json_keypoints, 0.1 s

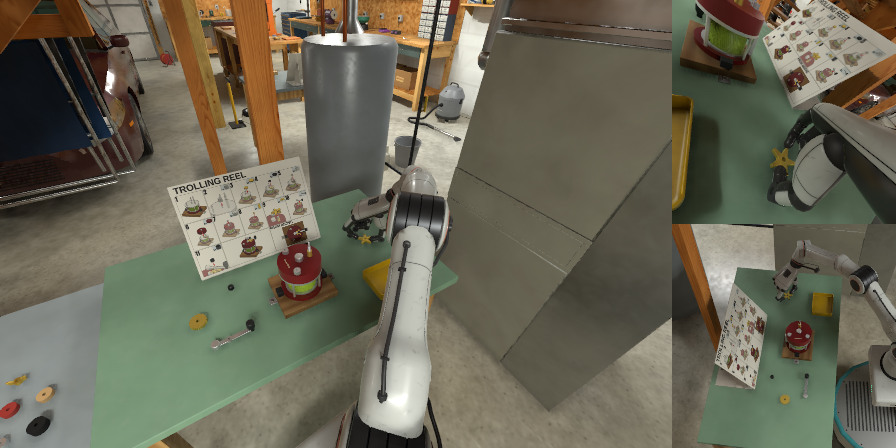R 606 -417 1, 3 3 -100, 70 71 4, 23, tips 25 36 155, 25 96 156, 9 64 89, -14 61 80, -31 59 72. Base. Camera 13 106 722, 64 -43 -64, -56 -83 0
{"arm": {"points": [603.2, -420.2, 120.9, 591.2, -432.3, 0.1, 621.4, -401.8, 1.7], "thumb": [24.8, 36.0, 154.9], "index": [24.7, 96.2, 156.5], "middle": [8.7, 64.2, 89.0], "ring": [-14.0, 61.2, 79.5], "little": [-30.9, 59.5, 72.2]}, "base": [0.0, 0.0, 0.000]}

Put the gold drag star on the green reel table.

{"arm": {"points": [603.4, -420.6, 125.9, 589.9, -434.3, 5.1, 623.2, -400.8, 6.9], "thumb": [24.3, 33.0, 154.9], "index": [24.2, 100.7, 156.5], "middle": [8.7, 63.2, 92.0], "ring": [-14.1, 59.9, 81.3], "little": [-30.6, 58.4, 74.2]}}
